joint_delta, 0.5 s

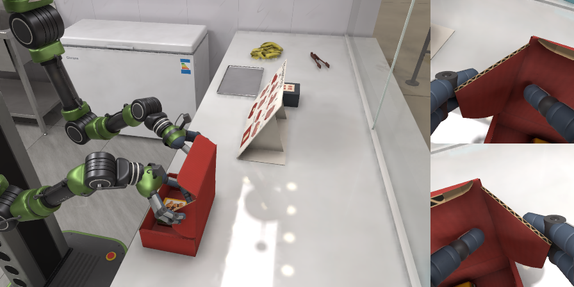R joints -9 6 118 25 -60 93, 658 -133 994, 82 -17 -55, -24 -97 -5, 38, tips 0 -26 144, 12 27 146, -12 33 146. L joints -12 6 117 21 -59 96, 656 113 994, 81 19 -55, 25 -97 5, 48, tips 0 29 145, 12 -30 147, -12 -42 147. Torso joints 586. Base. Camera 887 -710 1661, -19 78 -60, 97 23 -1

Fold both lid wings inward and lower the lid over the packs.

R541474525650445385476t500512497i500488498m500484498 L540471528656450375477t500487497i500511498m500514499 B500500500
